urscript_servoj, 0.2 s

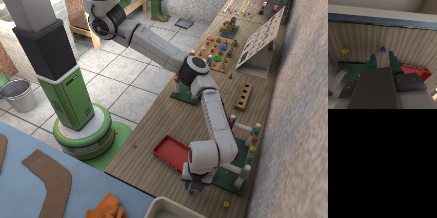R joints -8 69 87 67 -70 -85 16, 823 -284 60, 0 0 -100, -97 -26 0, 39. Torso joints 504. Base. Camera 864 -631 837, -29 61 -74, 90 43 1
servoj([-0.1395, 1.2117, 1.5141, 1.1620, -1.2196, -1.4786, 0.2841])
rq_move(150)
set_torso([0.504])
set_base([0.000, 0.000, 0.0000])

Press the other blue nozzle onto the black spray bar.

servoj([-0.1409, 1.2076, 1.5160, 1.1622, -1.2164, -1.4749, 0.2843])
set_base([0.000, 0.000, 0.0002])
